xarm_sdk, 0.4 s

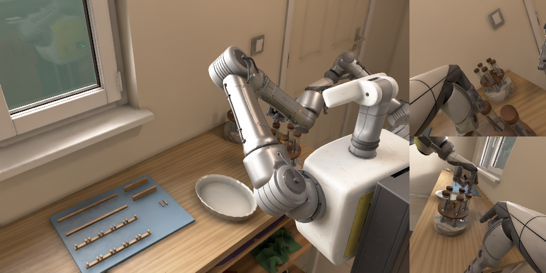R 560 -367 1025, -24 28 -93, 35 92 19, 73, tips 9 -10 133, 16 112 134, 7 47 80, -11 43 71. L 540 -146 1053, 33 -5 -94, -94 -13 -33, 0, tips 22 -47 87, 19 -49 133, 6 -47 80, -11 -43 71. Base. Camera -424 741 1799, 73 -42 -54, -50 -86 -1
right.set_servo_cartesian([560.0, -367.0, 1025.4, 168.7, -18.8, 163.0])
right.set_gripper_position(598)
right.move_thumb(8.8, -10.0, 132.9)
right.move_index(16.0, 111.7, 134.2)
right.move_middle(7.1, 46.6, 79.6)
right.move_ring(-10.6, 43.3, 71.0)
left.set_servo_cartesian([539.8, -146.0, 1052.6, -160.9, -5.2, -84.0])
left.set_gripper_position(0)
left.move_thumb(22.4, -47.1, 86.9)
left.move_index(19.2, -48.8, 133.4)
left.move_middle(6.3, -47.4, 80.0)
left.move_ring(-10.8, -43.2, 71.3)
base.move(0.0, 0.0, 0.0)

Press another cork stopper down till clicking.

right.set_servo_cartesian([559.1, -367.2, 1025.3, 168.7, -18.7, 163.0])
right.set_gripper_position(599)
right.move_thumb(8.3, -10.0, 132.9)
right.move_index(16.0, 111.9, 134.1)
right.move_middle(7.1, 46.1, 79.5)
right.move_ring(-10.6, 43.3, 71.1)
left.set_servo_cartesian([538.0, -146.4, 1032.8, -160.8, -5.2, -83.9])
left.move_thumb(22.6, -47.5, 87.7)
left.move_index(19.1, -50.0, 133.5)
left.move_middle(6.3, -47.4, 79.9)
left.move_ring(-11.0, -43.5, 71.9)
base.move(-0.1, -0.1, 0.0)
